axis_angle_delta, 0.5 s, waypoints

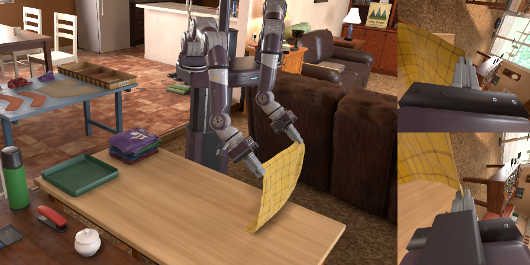R 629 -154 1072, 64 43 -64, 55 34 77, 5. L 458 124 1077, 66 40 -64, 54 34 77, 2. Base. Camera 1591 -795 1711, -84 36 -40, 37 93 5

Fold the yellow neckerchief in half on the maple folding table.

right position: 2.3 1.3 -2.8; rotation: 0.51 -0.85 -0.12 1.8; gripper: 0.0
left position: 2.3 1.5 -2.7; rotation: 0.54 -0.84 0.01 2.1; gripper: 0.0
base: 0.0 0.0 0.0
